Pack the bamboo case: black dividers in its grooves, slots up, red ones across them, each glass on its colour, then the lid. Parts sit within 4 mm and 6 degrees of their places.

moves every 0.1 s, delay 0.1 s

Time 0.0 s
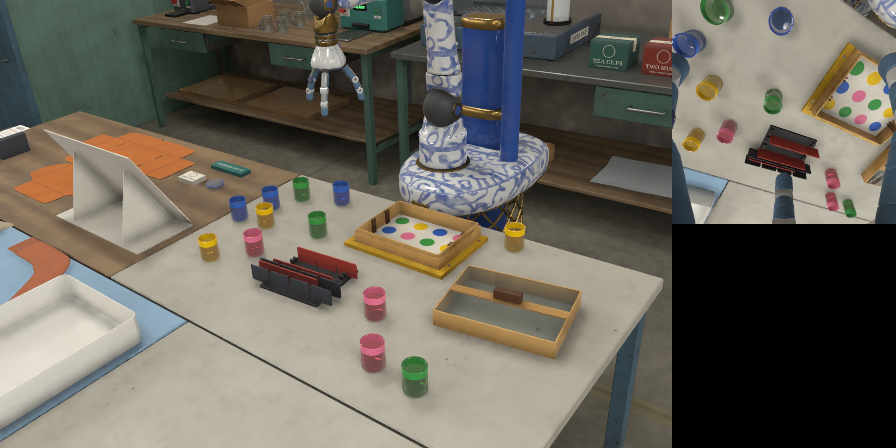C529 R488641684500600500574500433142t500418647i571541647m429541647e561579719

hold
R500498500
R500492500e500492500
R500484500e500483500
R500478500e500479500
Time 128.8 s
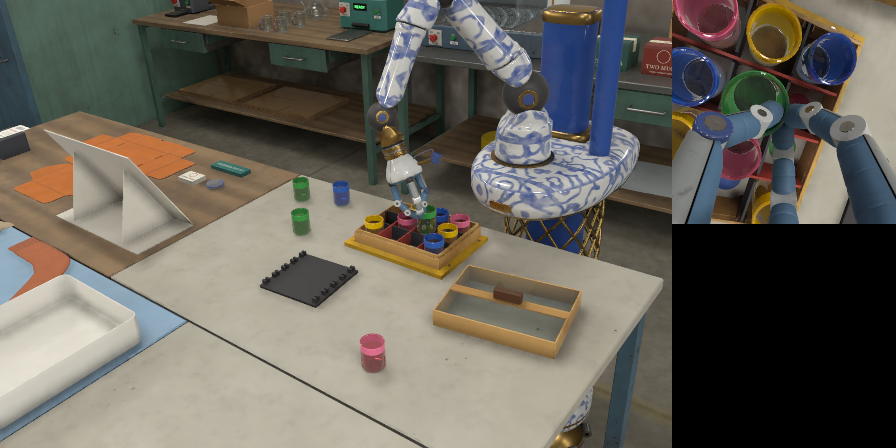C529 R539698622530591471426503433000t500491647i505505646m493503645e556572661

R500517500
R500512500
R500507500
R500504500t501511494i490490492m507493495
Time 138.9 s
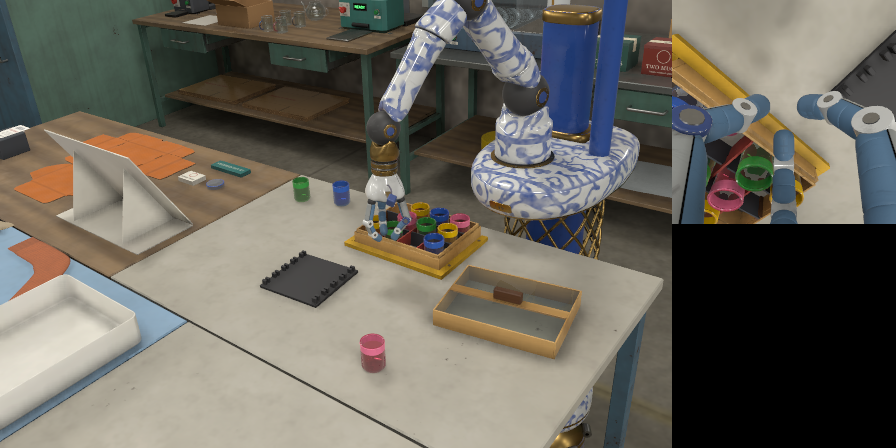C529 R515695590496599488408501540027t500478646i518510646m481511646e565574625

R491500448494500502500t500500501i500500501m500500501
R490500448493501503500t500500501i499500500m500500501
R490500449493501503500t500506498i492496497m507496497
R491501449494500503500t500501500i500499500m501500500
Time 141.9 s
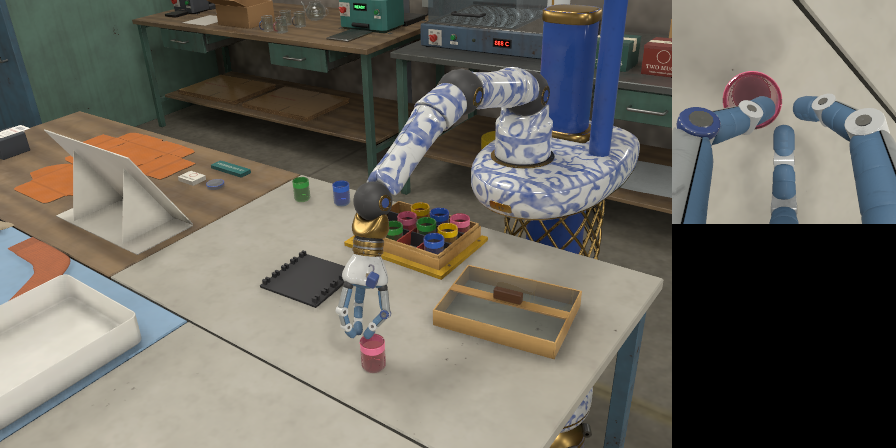C529 R499705516483591461409501541014t500485646i513508646m487507647e558615595

R499507500t500505500i496497500m504498500
Rt500505500i496497500m504498500
Rt500505500i496497500m505497500
Rt500502499i497498499m503498499
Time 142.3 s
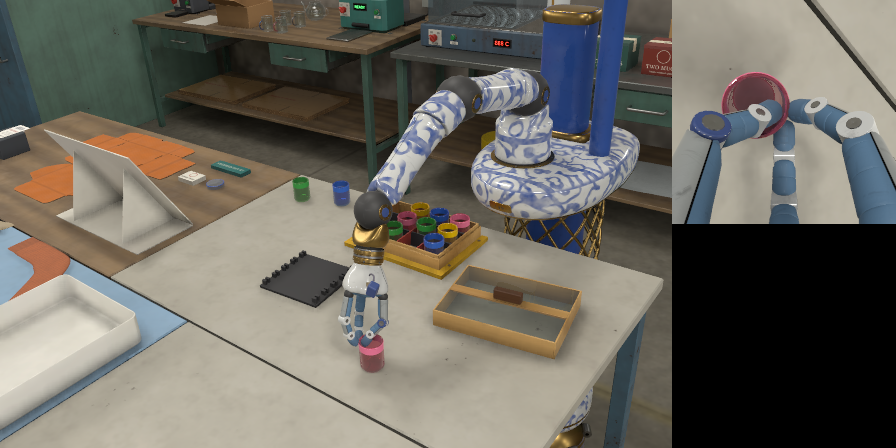C529 R498708516483591461409501541005t500490647i509506647m491506647e558616595

Rt500506496i491495494m508495494
Rt500511493i486492490m513491490
Rt500513492i485491489m513491490
Ri487491491
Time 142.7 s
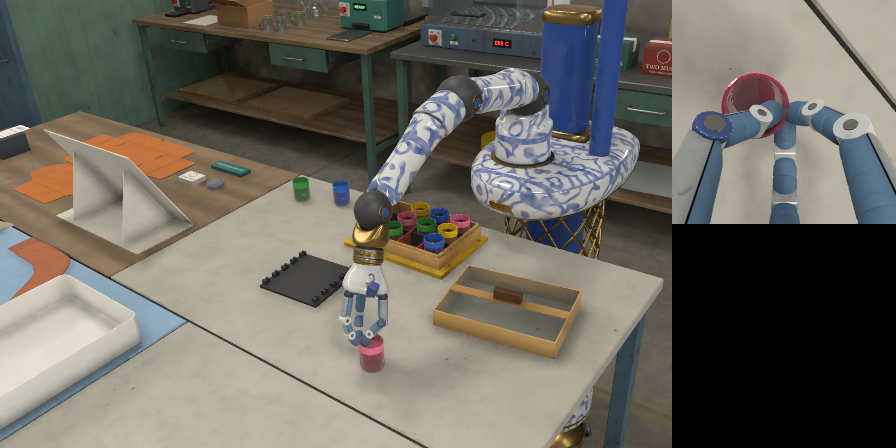C529 R498708516483591461409501541000t500491646i507505646m494504645e558616595

Rm511491492
R501498501
R501485503500499500500
R502469505500498500500
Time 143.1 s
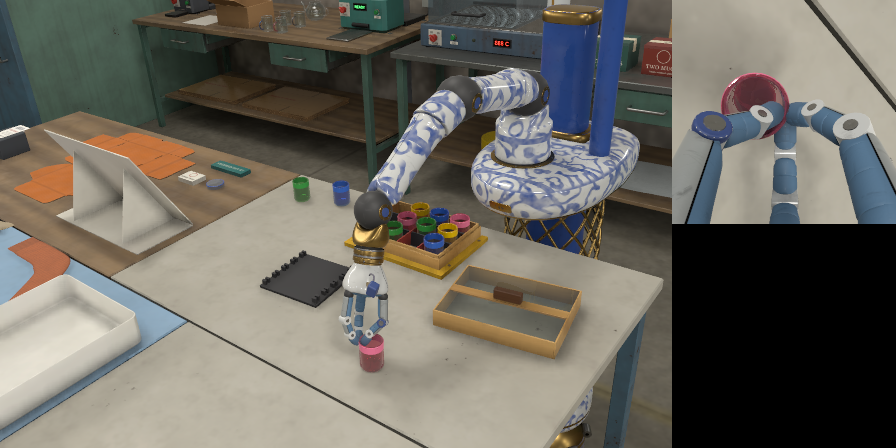C529 R499707516484591461409501541000t500491646i507505645m494505645e558614596

R505458513500495500500
R507455522500491499500
R511462532500487499500
R513474540501484499500
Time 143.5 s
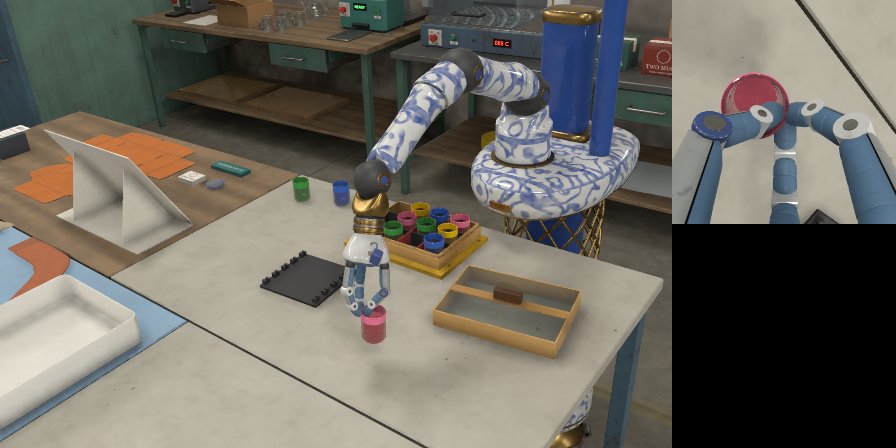C529 R501689523487590459405501531000t500491646i507505645m494505645e559595605

R515486545501482498500i488490491m510490492
R515496548501481498500
R515500550501481499500
R516500551501481499500
